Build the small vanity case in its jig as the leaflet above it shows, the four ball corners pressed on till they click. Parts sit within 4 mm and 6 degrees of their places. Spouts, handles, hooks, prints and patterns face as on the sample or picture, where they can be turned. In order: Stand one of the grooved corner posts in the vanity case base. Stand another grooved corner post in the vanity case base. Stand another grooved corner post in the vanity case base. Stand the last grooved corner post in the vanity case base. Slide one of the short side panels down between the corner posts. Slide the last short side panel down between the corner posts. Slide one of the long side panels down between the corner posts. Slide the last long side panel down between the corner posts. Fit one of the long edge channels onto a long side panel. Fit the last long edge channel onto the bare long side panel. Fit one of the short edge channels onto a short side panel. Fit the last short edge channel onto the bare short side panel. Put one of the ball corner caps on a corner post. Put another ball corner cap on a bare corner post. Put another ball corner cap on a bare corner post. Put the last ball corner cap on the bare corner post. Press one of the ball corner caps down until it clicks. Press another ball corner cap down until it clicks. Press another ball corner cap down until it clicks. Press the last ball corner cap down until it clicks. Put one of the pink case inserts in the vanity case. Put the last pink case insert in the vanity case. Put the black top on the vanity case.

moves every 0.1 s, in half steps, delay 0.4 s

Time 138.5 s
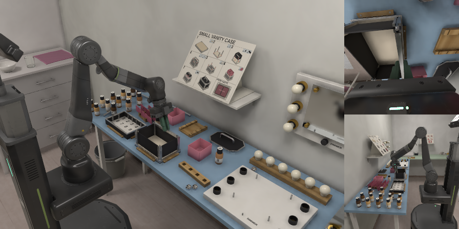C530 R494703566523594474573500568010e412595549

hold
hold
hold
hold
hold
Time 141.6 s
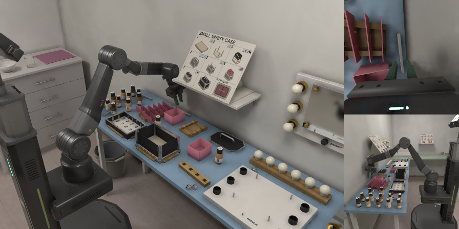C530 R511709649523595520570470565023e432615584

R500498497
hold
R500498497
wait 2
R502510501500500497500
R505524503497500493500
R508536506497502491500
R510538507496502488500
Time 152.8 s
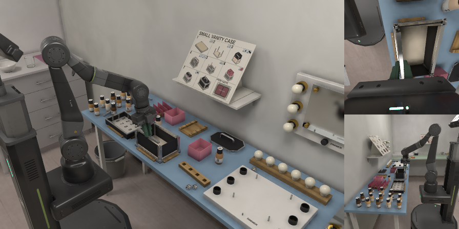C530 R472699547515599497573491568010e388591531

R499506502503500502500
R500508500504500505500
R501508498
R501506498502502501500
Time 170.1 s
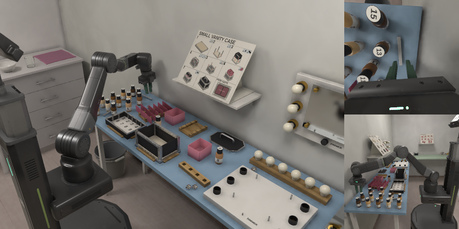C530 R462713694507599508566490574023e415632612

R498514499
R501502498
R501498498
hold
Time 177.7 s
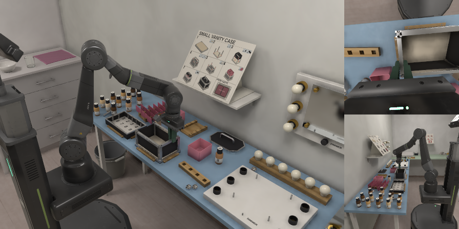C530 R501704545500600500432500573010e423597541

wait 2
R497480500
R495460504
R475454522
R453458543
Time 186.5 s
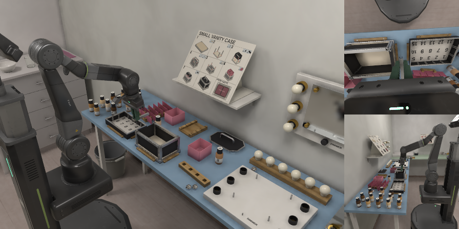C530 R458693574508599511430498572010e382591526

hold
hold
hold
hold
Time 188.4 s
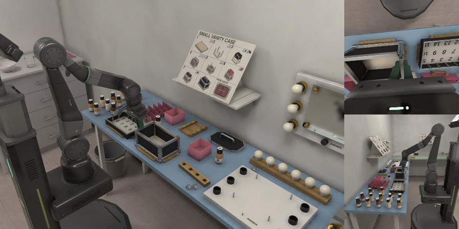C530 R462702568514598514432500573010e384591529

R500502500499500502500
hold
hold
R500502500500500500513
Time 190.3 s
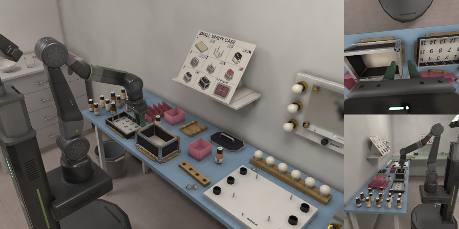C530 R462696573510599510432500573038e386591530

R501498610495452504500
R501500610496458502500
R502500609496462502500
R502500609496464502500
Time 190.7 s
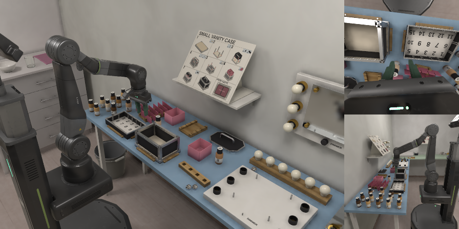C530 R462694591507599509420500559038e394591538

R501500610497462500500
R502504609497458500500
R501508603494452501500
R501514600494450501500
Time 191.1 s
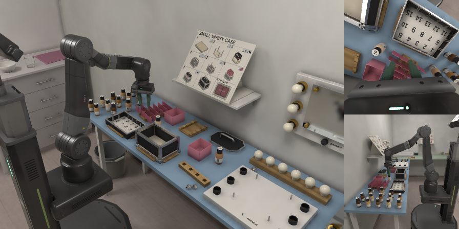C530 R463694618502600506404500527038e403594553

R502524599497460500500
R504534593498474499500
R503552580
R501562562500496500500
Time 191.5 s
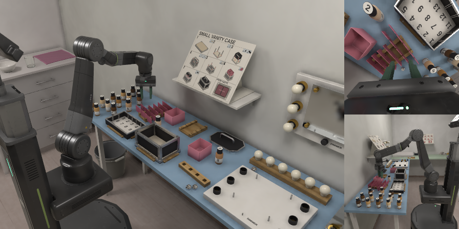C530 R464695641500600501400500495038e409601571

R499558536
R500542514503500500500
R499522502
hold
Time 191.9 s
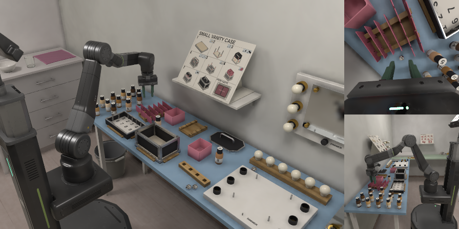C530 R464705660500600499402500478038e414611588

hold
hold
hold
hold
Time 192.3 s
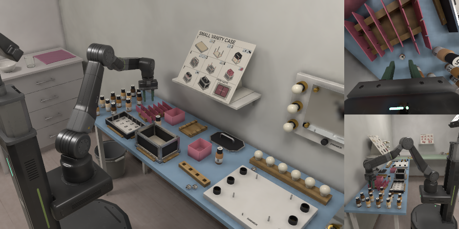C530 R464713664500600500403500478038e416616594

R501496496
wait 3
R498516496
R499532494
R499542494
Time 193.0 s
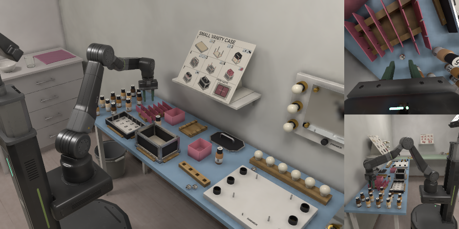C530 R464712663500600500402500478038e416615594

R498542496
R498538496
R500530497
R500514497
hold
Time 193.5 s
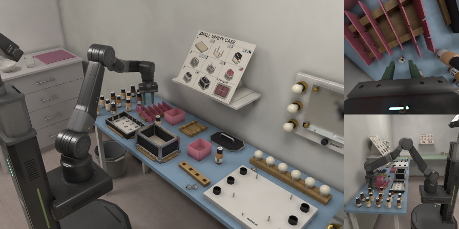C530 R464718663500600500402500478038e417617596

R498498499
hold
hold
hold
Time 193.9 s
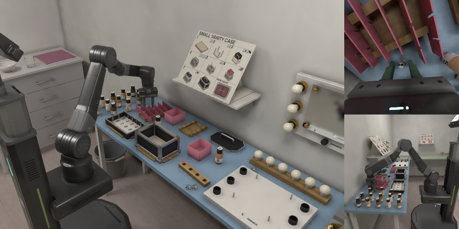C530 R464725662500600500402500478038e417619598

R501498498500500500462
hold
hold
hold
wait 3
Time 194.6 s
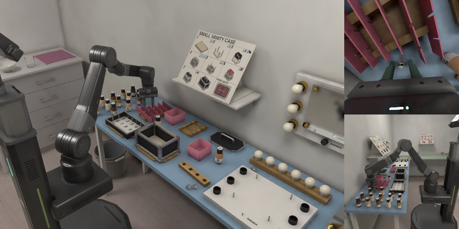C530 R464725663500600500402500478038e417619598

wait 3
R500480497
R500460497
R501440496
R501428488
R505416469
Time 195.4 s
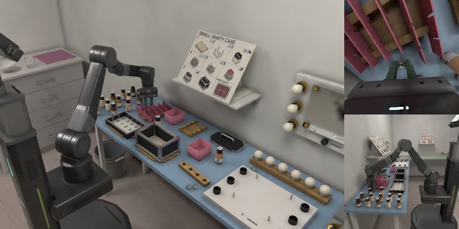C530 R464725663500600500402500478023e418619598

R508412450
R513422429
R515440413
R518458401
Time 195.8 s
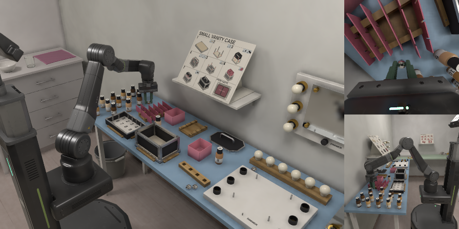C530 R464714662500600500402500478023e416615593

R517470395
R518482393
R519490392
R519496392
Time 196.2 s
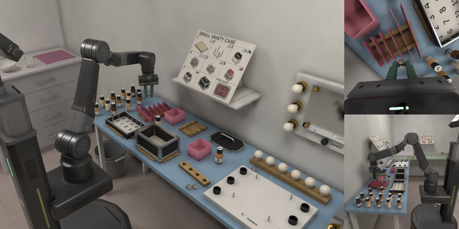C530 R466698648500600500402500478023e413606580

R518498391
R518500391
R517500392
R518502398
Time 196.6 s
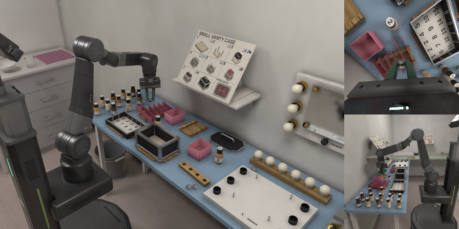C530 R470694628500600501402500478023e410599565

R516502407
R512504430
R508506454
R503504478
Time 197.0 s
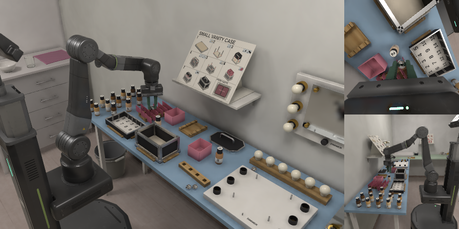C530 R474694602500600501402500478023e407595553

hold
hold
hold
hold
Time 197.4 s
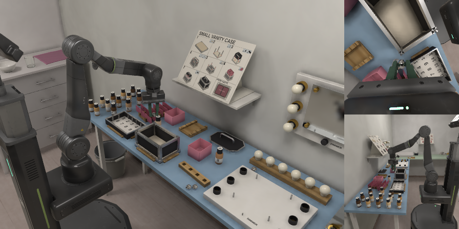C530 R477695587500600500403500478023e406594547

hold
hold
R497500500
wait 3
R502510490
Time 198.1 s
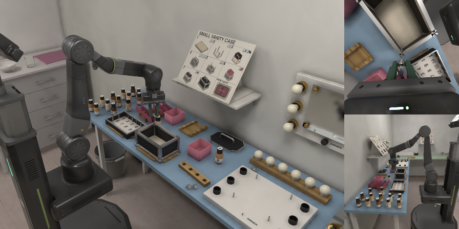C530 R477695586500600500402500478023e406594546

R503520482
R503522482
R502518490
R501516496
R498514499
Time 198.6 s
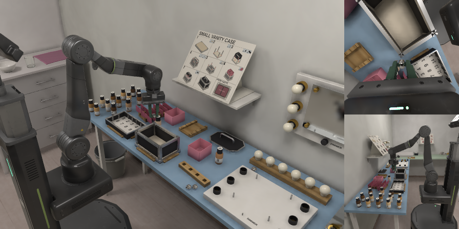C530 R477695586500600500402500478023e406594546

R498508499
hold
hold
hold
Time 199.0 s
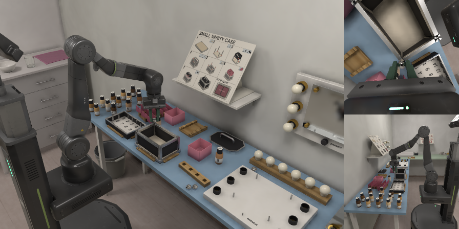C530 R478700583500600500402500478023e407594547

R498498499500500500515
hold
hold
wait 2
R500500500
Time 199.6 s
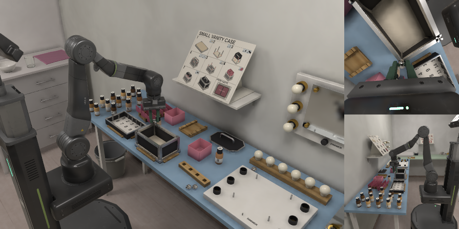C530 R478701583500600500402500478023e408594547

hold
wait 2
R498478499
R505460496
R532460478503506500500
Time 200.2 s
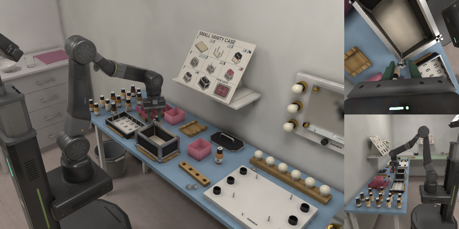C530 R478701583500600500402500478038e408594547

R563476459504512501500
R582490445509522501500
R589496442512528501500
R593498440512530501500
R594498439510528500500
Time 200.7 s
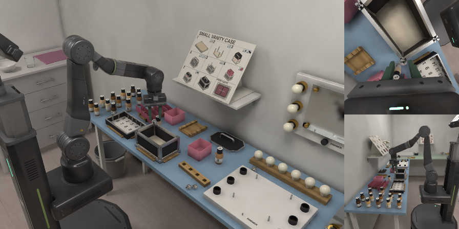C530 R481695581500600501402500479038e407594546

R594498439510526500500
R593498440511526498500
R596500440509526497500
R596498440509526497500
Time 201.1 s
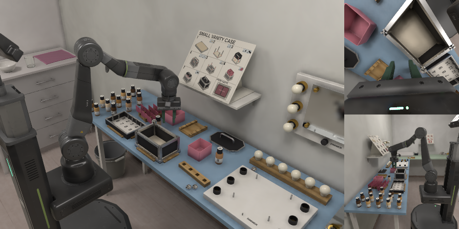C530 R499694569499600509400500498038e418596545

R596498440509526497500
R594498439509526497500
R594498439508526496500
R594498439509526494500
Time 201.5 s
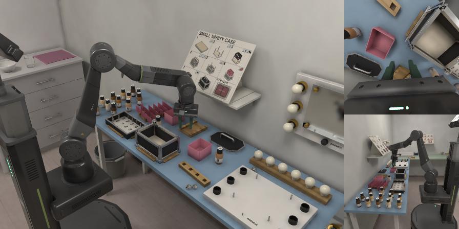C530 R520694556502599516401499517038e432601542

R594498439509526494500
R594498439509526494500
R596498440509528494500
R597498438510528492500
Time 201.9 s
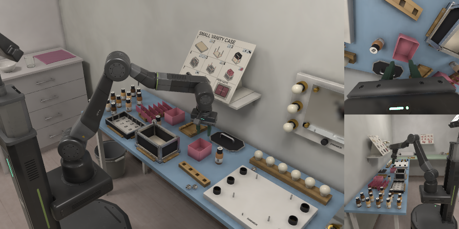C530 R538694545507597522406499533038e447609537

R595498437508526491500
R596500440508526491500
R594516449507526493500
R588536461506524492500
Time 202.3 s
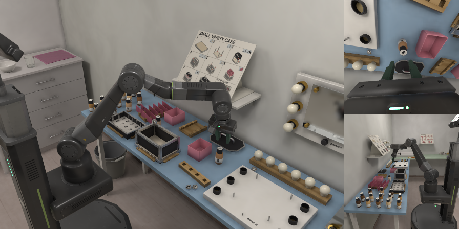C530 R558694531514596526414499551038e462620531

R570560483505516493500
R549572503
R531564512
R516544511
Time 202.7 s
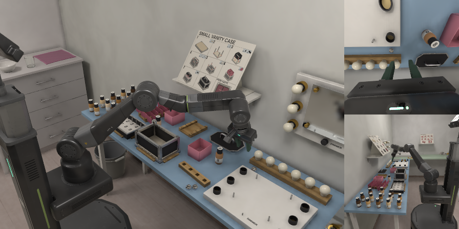C530 R582695517525593528427499569038e477638524

R504520508
hold
hold
hold
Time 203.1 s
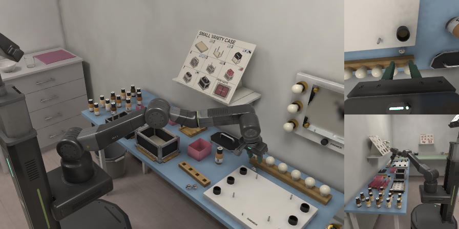C530 R594709516529591528432499573038e486654523

hold
hold
hold
R496496499
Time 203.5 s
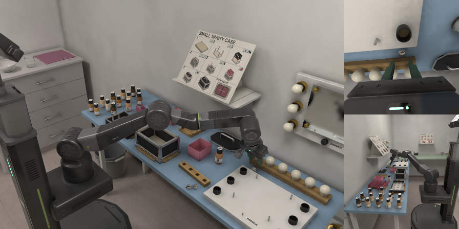C530 R595712517530591528432500573038e487656523

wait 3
R499512504
R500528507
R500540510
R500540507
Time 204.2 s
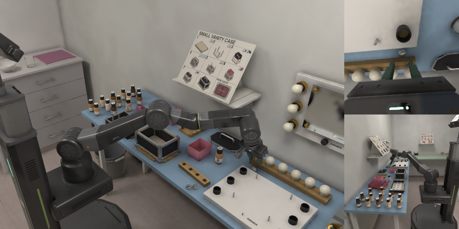C530 R595712516530591528432500573038e487655523

R499536504
R500526500
R497514500
hold
